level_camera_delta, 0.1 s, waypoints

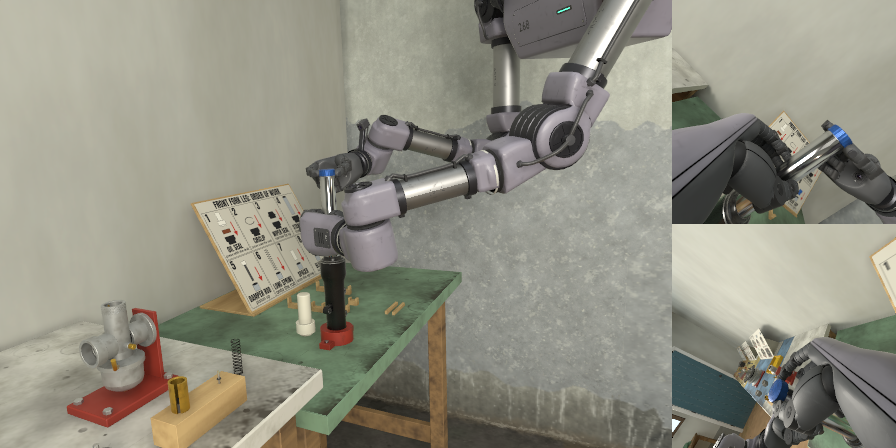R -17 73 961, 1 9 -100, -98 19 1, 10, tips 13 33 123, 23 70 125, 5 45 63, -12 43 56, -28 40 51. L -23 154 947, 18 0 98, 98 0 -18, 24, tips 15 -27 124, 22 -66 125, 5 -66 126, -12 -43 56, -28 -40 50. Base. Camera 415, -1 18 98, 100 6 0

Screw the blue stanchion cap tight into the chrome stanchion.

R499500500500501500499t500500499i500502500m500500500r500499500l500500500 L500500500500500500501t500500500i500499500m500499500r500501500l500501501 B500500500
